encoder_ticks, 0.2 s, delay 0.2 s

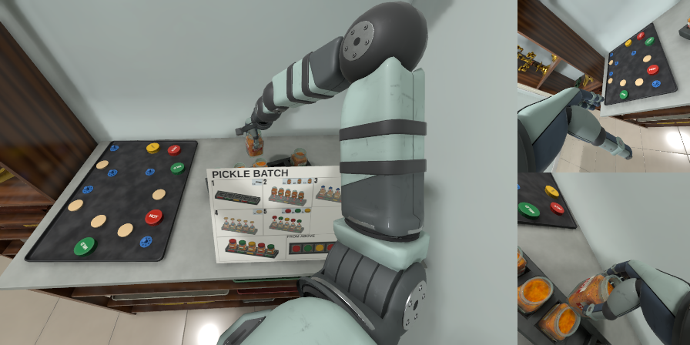R joints 149 24 -4 103 15 -4 -12, 553 -377 187, 0 0 -100, 95 -30 0, 51, tips 13 8 105, 18 71 106, 3 71 106, -10 70 102. L joints 170 54 55 137 73 -17 -11, 379 226 322, 0 0 -100, -100 0 0, 81, tips 13 10 103, 18 -89 104, 3 -89 105, -11 -90 102. Torso joints 708. Base. Head -39 49. Camera 114 -52 639, 51 -41 -75, -63 -78 0
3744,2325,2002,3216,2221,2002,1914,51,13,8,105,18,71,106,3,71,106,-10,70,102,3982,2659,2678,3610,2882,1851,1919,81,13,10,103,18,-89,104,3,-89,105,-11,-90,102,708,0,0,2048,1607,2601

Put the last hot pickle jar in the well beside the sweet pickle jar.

3741,2321,2005,3213,2223,1999,1917,36,13,30,102,18,58,104,3,64,104,-10,67,102,3979,2663,2674,3606,2882,1855,1911,81,13,10,103,18,-89,104,3,-89,105,-11,-90,102,708,-45,-56,2029,1608,2601
